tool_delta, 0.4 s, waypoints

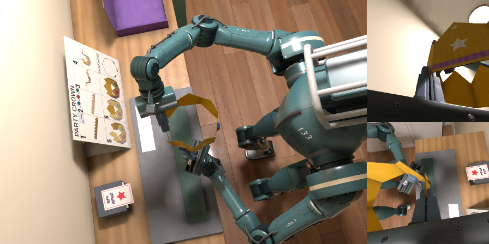R -104 971 290, 18 83 -53, -95 0 -32, 0. L -49 1036 239, -41 -90 13, 33 -1 94, 1. Base. Camera 1379, -5 95 30, 100 5 0

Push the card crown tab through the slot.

R501500500500502500499 L498500499501501500523 B500500500
